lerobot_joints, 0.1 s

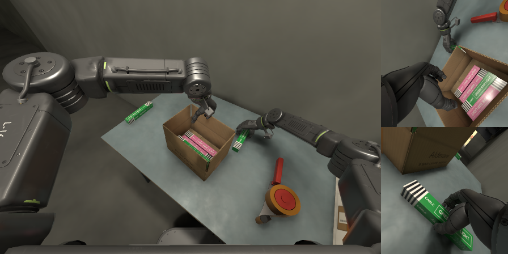R joints 63 45 -87 57 120 -45 -69, 587 -289 30, 0 0 -100, 52 86 0, 38, tips 13 14 105, 18 68 106, 4 61 106, -11 62 102, -23 63 92. L joints 100 17 -97 99 78 -70 29, 490 -40 267, 1 32 -95, -59 77 25, 56, tips 12 -5 105, 17 -73 106, 4 -74 105, -11 -74 102, -23 -75 91. Torso joints 740. Base. Head 0 50. Camera 132 -2 645, 64 0 -77, 0 -100 0
{"right_j1.pos": 62.6, "right_j2.pos": 45.3, "right_j3.pos": -87.1, "right_j4.pos": 57.0, "right_j5.pos": 120.5, "right_j6.pos": -44.7, "right_j7.pos": -68.6, "right_grip.pos": 47, "right_thumb_x.pos": 12.8, "right_thumb_y.pos": 13.7, "right_thumb_z.pos": 104.7, "right_index_x.pos": 18.1, "right_index_y.pos": 67.6, "right_index_z.pos": 105.9, "right_middle_x.pos": 3.6, "right_middle_y.pos": 60.5, "right_middle_z.pos": 105.8, "right_ring_x.pos": -10.6, "right_ring_y.pos": 62.4, "right_ring_z.pos": 102.5, "right_little_x.pos": -22.9, "right_little_y.pos": 63.0, "right_little_z.pos": 91.7, "left_j1.pos": 99.6, "left_j2.pos": 16.5, "left_j3.pos": -97.0, "left_j4.pos": 99.4, "left_j5.pos": 77.7, "left_j6.pos": -69.8, "left_j7.pos": 28.8, "left_grip.pos": 69, "left_thumb_x.pos": 12.5, "left_thumb_y.pos": -5.2, "left_thumb_z.pos": 104.9, "left_index_x.pos": 17.2, "left_index_y.pos": -73.5, "left_index_z.pos": 105.9, "left_middle_x.pos": 3.6, "left_middle_y.pos": -73.7, "left_middle_z.pos": 105.4, "left_ring_x.pos": -10.6, "left_ring_y.pos": -74.0, "left_ring_z.pos": 102.2, "left_little_x.pos": -23.1, "left_little_y.pos": -75.4, "left_little_z.pos": 91.4, "t1.pos": 739.6, "forward.pos": 0.0, "left.pos": 0.0, "turn_left.pos": 0.0, "pan.pos": -0.1, "tilt.pos": 49.9}

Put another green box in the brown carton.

{"right_j1.pos": 62.6, "right_j2.pos": 45.2, "right_j3.pos": -87.1, "right_j4.pos": 57.0, "right_j5.pos": 120.5, "right_j6.pos": -44.7, "right_j7.pos": -68.6, "right_grip.pos": 35, "right_thumb_x.pos": 12.8, "right_thumb_y.pos": 18.7, "right_thumb_z.pos": 104.7, "right_index_x.pos": 18.1, "right_index_y.pos": 61.6, "right_index_z.pos": 105.9, "right_middle_x.pos": 3.6, "right_middle_y.pos": 54.5, "right_middle_z.pos": 105.8, "right_ring_x.pos": -10.6, "right_ring_y.pos": 56.4, "right_ring_z.pos": 102.5, "right_little_x.pos": -22.9, "right_little_y.pos": 58.0, "right_little_z.pos": 91.7, "left_j1.pos": 99.6, "left_j2.pos": 16.5, "left_j3.pos": -97.0, "left_j4.pos": 99.4, "left_j5.pos": 77.7, "left_j6.pos": -69.8, "left_j7.pos": 28.8, "left_grip.pos": 69, "left_thumb_x.pos": 12.5, "left_thumb_y.pos": -5.1, "left_thumb_z.pos": 104.9, "left_index_x.pos": 17.1, "left_index_y.pos": -73.7, "left_index_z.pos": 105.9, "left_middle_x.pos": 3.6, "left_middle_y.pos": -74.1, "left_middle_z.pos": 105.4, "left_ring_x.pos": -10.6, "left_ring_y.pos": -74.2, "left_ring_z.pos": 102.2, "left_little_x.pos": -23.0, "left_little_y.pos": -75.2, "left_little_z.pos": 91.0, "t1.pos": 739.6, "forward.pos": 0.0, "left.pos": 0.0, "turn_left.pos": 0.0, "pan.pos": -0.1, "tilt.pos": 49.9}
